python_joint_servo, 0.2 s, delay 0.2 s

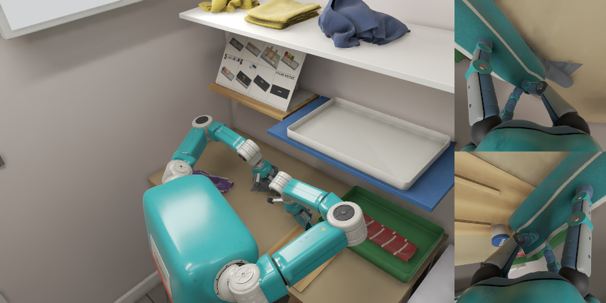R joints 109 30 -84 110 -103 82 -74, 434 0 113, 44 1 -90, 90 -2 44, 0, tips 0 10 117, 84 0 118, 0 23 121, -75 0 122. L joints 75 68 -56 135 -110 92 -96, 434 224 115, 44 0 -90, -90 -4 -44, 0, tips 0 -11 117, 76 0 122, 0 -23 121, -75 0 122. Torso joints 304. Base. Camera -189 -792 1153, 32 74 -59, 89 -45 -8
right.servo_j([1.895, 0.525, -1.463, 1.925, -1.806, 1.439, -1.283])
right.gripper.move(0.000)
right.move_thumb(0.000, 0.010, 0.117)
right.move_index(0.084, 0.000, 0.118)
right.move_middle(0.000, 0.023, 0.121)
right.move_ring(-0.075, 0.000, 0.122)
left.servo_j([1.315, 1.181, -0.979, 2.348, -1.919, 1.598, -1.674])
left.gripper.move(0.000)
left.move_thumb(0.000, -0.011, 0.117)
left.move_index(0.076, 0.000, 0.122)
left.move_middle(0.000, -0.023, 0.121)
left.move_ring(-0.075, 0.000, 0.122)
torso.move(0.304)
base.move(0.000, 0.000, 0.000)

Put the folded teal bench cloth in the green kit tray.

right.servo_j([1.897, 0.521, -1.462, 1.920, -1.804, 1.440, -1.285])
right.move_thumb(0.000, 0.017, 0.112)
right.move_index(0.085, 0.000, 0.118)
right.move_middle(0.000, 0.007, 0.114)
left.servo_j([1.313, 1.185, -0.978, 2.348, -1.919, 1.595, -1.677])
left.move_thumb(0.000, -0.016, 0.112)
left.move_index(0.075, 0.000, 0.122)
left.move_middle(0.000, -0.007, 0.113)
base.move(-0.002, 0.001, -0.019)
